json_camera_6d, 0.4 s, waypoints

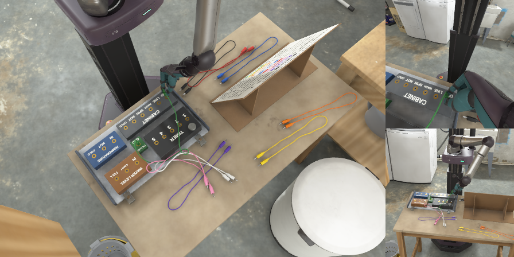R -100 -136 1239, -25 72 64, -63 -63 46, 0, tips 13 36 125, 16 57 127, 7 45 63, -10 43 56, -22 41 51. Base. Camera 1149, -5 -38 -92
{"arm": {"position": [-0.100, -0.136, 1.239], "rotation": [-0.740, 0.288, -0.608, -0.626, -0.627, 0.464], "gripper": 0.000, "thumb": [0.013, 0.036, 0.125], "index": [0.016, 0.057, 0.127], "middle": [0.007, 0.045, 0.063], "ring": [-0.010, 0.043, 0.056], "little": [-0.022, 0.041, 0.051]}, "base": [0.000, 0.000, 0.000]}

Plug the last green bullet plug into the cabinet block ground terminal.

{"arm": {"position": [-0.096, -0.137, 1.243], "rotation": [-0.740, 0.288, -0.608, -0.626, -0.627, 0.465], "gripper": 0.000, "thumb": [0.015, 0.048, 0.122], "index": [0.017, 0.046, 0.124], "middle": [0.007, 0.045, 0.065], "ring": [-0.010, 0.042, 0.058], "little": [-0.021, 0.041, 0.053]}, "base": [0.001, 0.000, 0.000]}
